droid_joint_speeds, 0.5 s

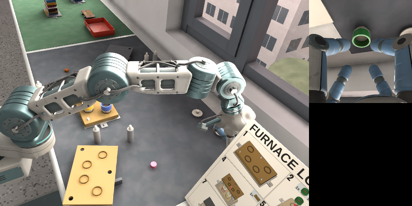R joints 32 -4 54 42 -6 60 -51, 765 -359 86, 38 -14 -91, 82 51 26, 56, tips 0 -37 158, 37 0 157, 0 37 158, -37 0 158. Torso joints 585. Base. Camera 245 -673 667, 40 65 -64, 88 -48 6

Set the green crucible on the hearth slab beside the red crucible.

[0.01, -0.02, 0.00, 0.18, 0.04, -0.18, -0.03, 0.65, 0.000, 0.000, 0.000, 0.000, 0.000, 0.000, 0.000, 0.000, 0.000, 0.000, 0.000, 0.000, 0.000, 0.000, 0.000, 0.000]
